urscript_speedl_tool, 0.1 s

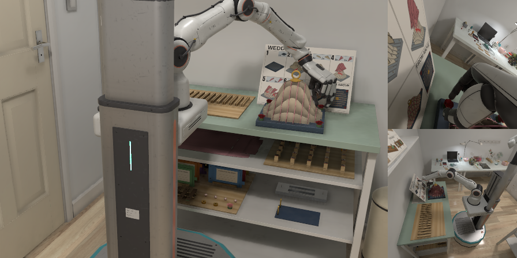R 581 557 1849, 4 100 0, 84 -4 -55, 13, tips 21 43 177, 22 89 179, 10 64 90, -14 60 80, -31 59 72. Base. Camera 1372, 1 35 94, 100 -2 0

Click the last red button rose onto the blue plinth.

speedl(in_tool([-0.003, -0.003, -0.004, 0.00, 0.00, 0.00]), a=5)
rq_move(236)
set_thumb([0.000, 0.000, 0.000])
set_index([0.000, 0.000, 0.000])
set_middle([0.001, -0.001, 0.011])
set_ring([0.001, 0.000, 0.011])
set_little([-0.002, -0.002, 0.009])
set_base([0.000, 0.000, 0.00])
